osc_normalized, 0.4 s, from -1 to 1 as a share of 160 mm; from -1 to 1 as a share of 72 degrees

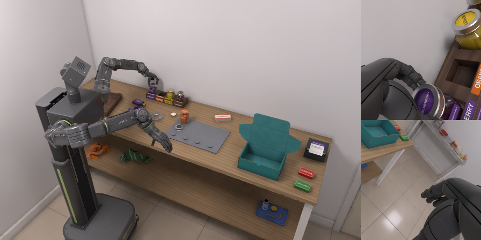R 575 -65 312, 0 0 -100, 100 0 0, 81, tips 13 -10 103, 18 89 104, 3 90 105, -11 90 102, -24 88 86. L 130 809 115, 0 0 -100, -65 -76 0, 47, tips 12 -7 105, 19 -66 105, 5 -67 106, -8 -36 47, -18 -36 43. Base. Camera 1091 -1155 1348, -29 76 -59, 94 34 -2

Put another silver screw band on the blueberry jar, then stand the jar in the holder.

[0.000, 0.000, 0.000, 0.000, 0.000, 0.000, -1.00, 0.000, 0.000, 0.000, 0.000, 0.000, 0.000, 0.000, 0.000, 0.000, 0.000, 0.000, 0.000, 0.000, 0.000, 0.000, -0.002, 0.001, -0.009, 0.000, 0.000, 0.000, 0.19, 0.000, 0.000, 0.000, 0.000, 0.000, 0.000, 0.000, 0.000, 0.000, 0.000, 0.000, 0.000, 0.000, 0.000, 0.000, 0.000, 0.000, 0.000]
